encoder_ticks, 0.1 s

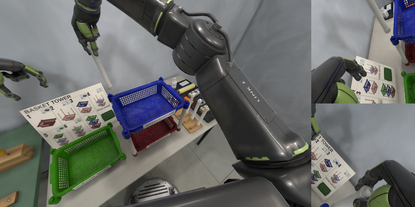R joints 112 -9 -70 45 85 -81 16, 546 149 541, 0 0 -100, 74 67 -1, 12, tips 16 32 125, 24 59 126, 6 60 124, -10 43 56, -22 42 51. L joints 87 73 -53 95 100 -88 -10, 458 374 457, -1 0 -100, -82 57 1, 65, tips 15 -7 124, 24 -87 125, 6 -87 125, -10 -40 66, -22 -39 59. Torso joints 464. Base. Head -10 47. Camera 102 -10 693, 67 -12 -73, -17 -98 0
3325,1942,1249,2557,3014,1128,2225,12,16,32,125,24,59,126,6,60,124,-10,43,56,-22,42,51,3043,2878,1442,3131,3184,1041,1934,65,15,-7,124,24,-87,125,6,-87,125,-10,-40,66,-22,-39,59,464,0,0,2048,1934,2583

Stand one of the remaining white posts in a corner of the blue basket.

3317,1954,1248,2590,3009,1133,2246,0,17,48,119,22,47,122,5,54,122,-10,43,56,-21,42,50,3043,2878,1442,3131,3184,1041,1934,65,15,-7,124,25,-87,125,6,-87,125,-10,-40,66,-21,-39,59,464,0,0,2048,1934,2583
